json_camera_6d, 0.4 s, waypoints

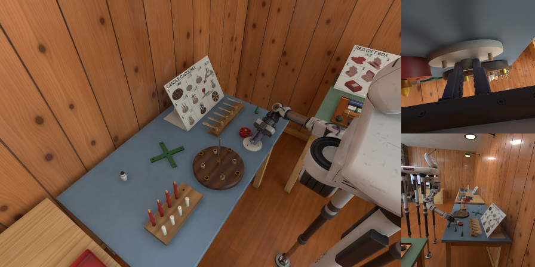R 294 44 1304, -62 78 5, 65 54 -53, 16. Base. Camera 990, 0 -70 -72
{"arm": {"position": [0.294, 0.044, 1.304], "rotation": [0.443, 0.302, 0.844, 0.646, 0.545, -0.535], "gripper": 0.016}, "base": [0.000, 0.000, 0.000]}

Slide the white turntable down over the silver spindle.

{"arm": {"position": [0.299, 0.031, 1.276], "rotation": [0.445, 0.299, 0.844, 0.649, 0.542, -0.534], "gripper": 0.000}, "base": [0.000, 0.000, 0.000]}
